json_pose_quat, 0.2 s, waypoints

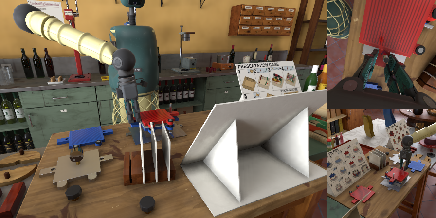R 760 -78 84, -2 10 -100, 99 12 -1, 28. Base. Camera 1468 -117 388, -91 22 -36, 23 97 0
{"arm": {"position": [0.760, -0.078, 0.084], "rotation": [0.040, -0.664, -0.746, -0.029], "gripper": 0.028}, "base": [0.000, 0.000, 0.000]}

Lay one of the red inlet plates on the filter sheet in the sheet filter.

{"arm": {"position": [0.760, -0.078, 0.080], "rotation": [0.036, -0.667, -0.744, -0.032], "gripper": 0.000}}
